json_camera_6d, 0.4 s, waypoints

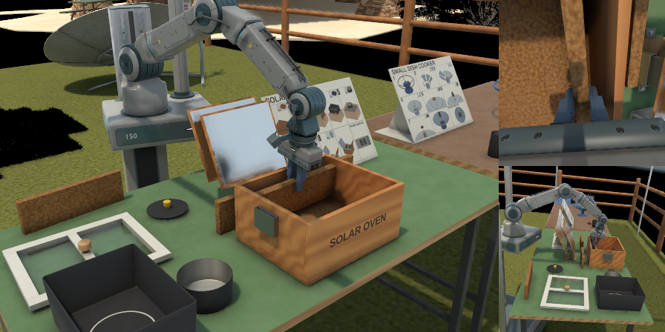R 117 46 1259, -8 86 50, -63 -43 65, 19. Base. Camera 656, -2 -92 -39
{"arm": {"position": [0.117, 0.046, 1.259], "rotation": [-0.776, 0.261, -0.575, -0.626, -0.433, 0.649], "gripper": 0.019}, "base": [0.000, 0.000, 0.000]}

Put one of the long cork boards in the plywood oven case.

{"arm": {"position": [0.110, 0.050, 1.271], "rotation": [-0.778, 0.258, -0.572, -0.622, -0.436, 0.650], "gripper": 0.000}, "base": [0.000, 0.000, -0.001]}
